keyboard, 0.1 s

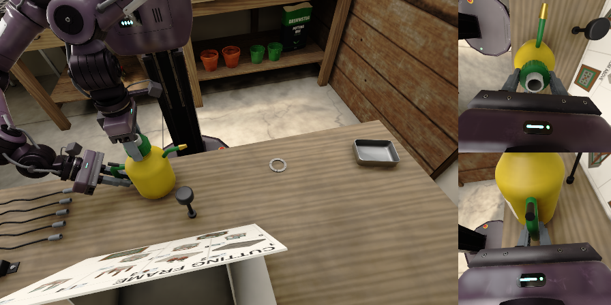R -328 551 380, 78 61 12, 15 0 -99, 16. L -253 425 391, 0 100 0, 20 0 -98, 58. Base. Camera 1375, -5 76 64, 100 6 0

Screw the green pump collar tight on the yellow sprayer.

R> x16 L> s1 e13 x10
